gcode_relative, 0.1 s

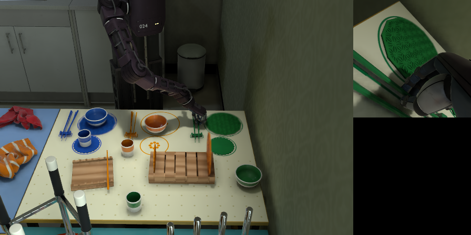R 345 153 20, 5 -3 -100, 48 88 0, 3, tips 13 30 104, 20 46 105, 5 46 105, -9 34 52, -18 34 47. Base. Camera 1644 -558 1177, -72 33 -61, 41 91 1

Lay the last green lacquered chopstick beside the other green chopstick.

G91 G1 X-0.1 Y0.1 Z-1.1 A0.0 B0.0 C0.0 S0.0
